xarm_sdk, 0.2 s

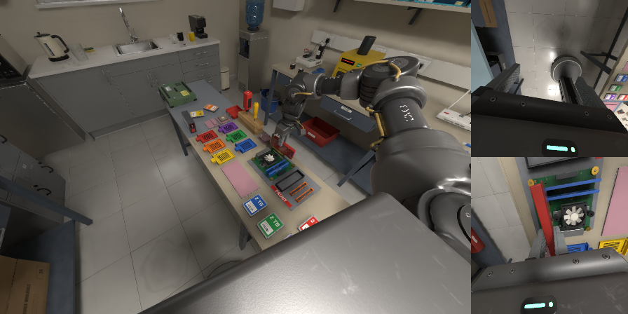R 548 -463 143, 0 0 -100, -25 97 0, 17. L 479 416 438, 0 0 -100, 0 -100 0, 110. Base. Camera 122 -30 699, 59 -25 -77, -39 -92 0
right.set_servo_cartesian([548.3, -463.4, 142.7, 179.8, 0.0, -165.5])
right.set_gripper_position(131)
left.set_servo_cartesian([478.8, 416.3, 438.1, 179.9, 0.0, 0.0])
left.set_gripper_position(850)
base.move(0.0, 0.0, 0.0)

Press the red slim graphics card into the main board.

right.set_servo_cartesian([558.9, -479.8, 119.1, 180.2, 0.2, -168.5])
right.set_gripper_position(0)
left.set_servo_cartesian([478.5, 416.2, 438.1, 180.0, 0.0, 0.0])
base.move(-0.1, 0.0, 0.0)
